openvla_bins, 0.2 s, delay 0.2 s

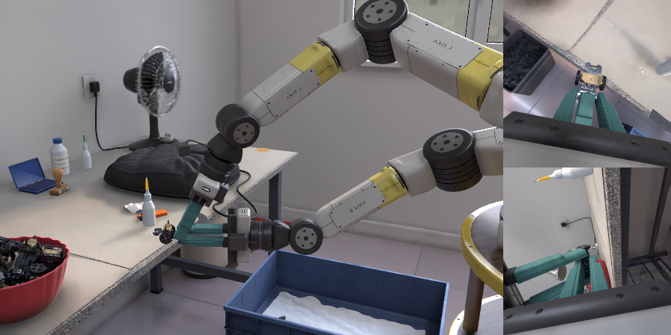R -147 146 1088, -100 -1 1, 0 96 28, 12. L -150 136 1085, -46 85 26, 2 -29 96, 33. Camera 507, 0 -96 -29

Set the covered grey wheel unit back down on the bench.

129 128 128 128 128 128 83 128 128 128 128 128 128 64
